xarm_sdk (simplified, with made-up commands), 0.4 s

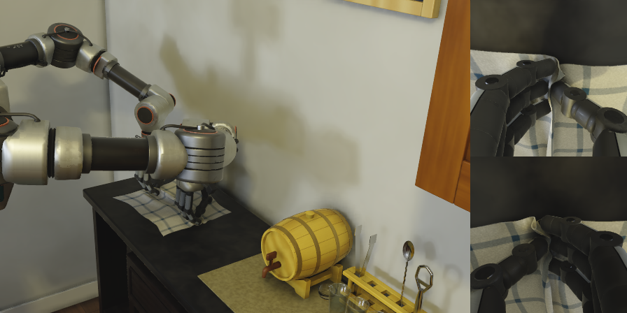R 583 -85 924, 0 0 -100, -100 -7 0, 0, tips 0 -10 145, 23 2 145, 0 8 147, -23 1 146. L 566 120 923, 0 0 -100, 100 7 0, 1, tips 0 11 145, 23 -2 146, 0 -7 147, -23 -1 147. Base. Camera -109 -1244 1685, 53 75 -40, 83 -56 4
right.set_servo_cartesian([583.3, -84.8, 923.6, -179.9, 0.1, -86.0])
right.set_gripper_position(0)
right.move_thumb(0.0, -9.7, 144.9)
right.move_index(23.0, 2.1, 145.3)
right.move_middle(0.0, 8.0, 147.1)
right.move_ring(-23.0, 0.7, 146.5)
left.set_servo_cartesian([565.9, 119.9, 923.3, 179.9, 0.0, 93.9])
left.set_gripper_position(4)
left.move_thumb(0.0, 10.8, 144.7)
left.move_index(23.0, -2.4, 146.1)
left.move_middle(0.0, -7.5, 146.8)
left.move_ring(-23.0, -1.4, 146.5)
base.move(0.0, 0.0, 0.0)

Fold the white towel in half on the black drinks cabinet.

right.set_servo_cartesian([584.7, -86.3, 926.4, -180.1, 0.0, -86.0])
right.move_thumb(0.0, -0.4, 140.9)
right.move_index(23.0, 1.0, 144.5)
right.move_middle(0.0, 1.2, 145.0)
right.move_ring(-23.0, -3.1, 144.5)
left.set_servo_cartesian([566.8, 120.5, 926.4, 180.1, -0.1, 93.9])
left.set_gripper_position(0)
left.move_thumb(0.0, 1.1, 140.8)
left.move_index(23.0, -0.7, 144.9)
left.move_middle(0.0, -0.4, 144.7)
left.move_ring(-23.0, 2.5, 144.5)
base.move(0.1, 0.0, 0.0)
